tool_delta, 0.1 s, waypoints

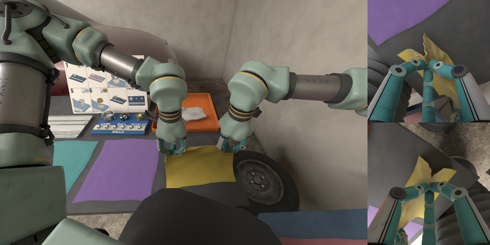R 147 373 286, 0 100 4, 4 4 -100, 4, tips 0 -9 147, 8 6 147, -8 6 147. L -36 377 279, -1 100 1, -4 -1 100, 5, tips 0 9 147, 8 -7 147, -9 -7 147. Base. Head 18 42. Camera 483, 0 67 74, 100 0 0

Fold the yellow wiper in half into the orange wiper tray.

R500489461500500500496t500504497i499499499m501498499 L501509459501500500495t500496498i500502500m500502500 B500500500 E499500
